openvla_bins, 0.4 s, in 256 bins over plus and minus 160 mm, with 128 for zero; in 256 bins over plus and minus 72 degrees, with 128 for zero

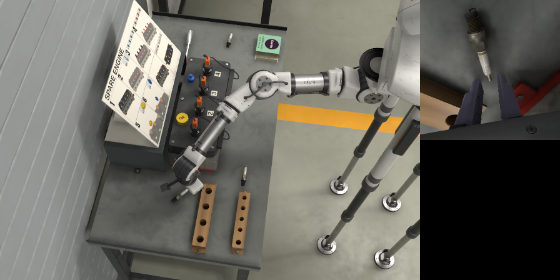R -71 166 1802, 4 34 94, -65 -70 28, 20. Base. Camera 1681, 0 -48 -87

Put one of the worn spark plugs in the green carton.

128 129 130 128 128 128 1 128 128 128
